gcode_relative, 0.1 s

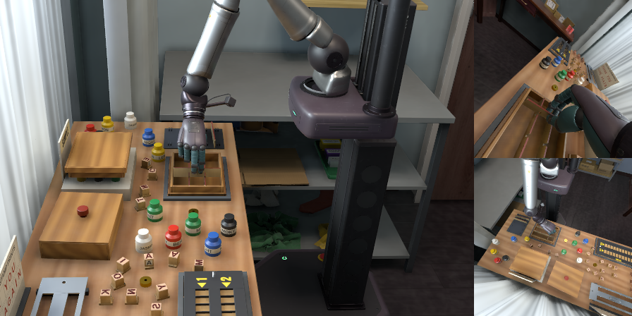R 428 151 863, 2 6 -100, 3 100 6, 0, tips 15 41 124, 24 54 125, 5 54 125, -10 43 56, -21 40 53. Base. Camera 465 1538 1693, -9 -86 -50, -100 8 5

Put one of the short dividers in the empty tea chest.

G91 G1 X0.5 Y-0.3 Z-2.2
